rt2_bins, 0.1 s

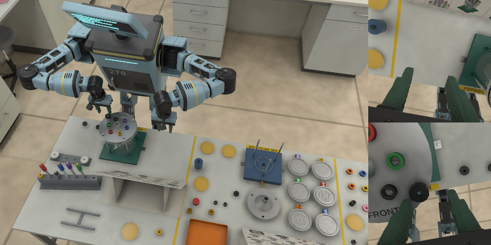R 291 -78 236, -1 1 -100, 3 -100 -1, 48. L 389 283 314, 1 0 -100, 0 -100 0, 45. Base. Camera 1203 547 1539, -58 -12 -81, -21 98 0

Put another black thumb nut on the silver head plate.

0 126 124 128 128 128 142 143 128 128 128 128 128 128 151 128 128 128
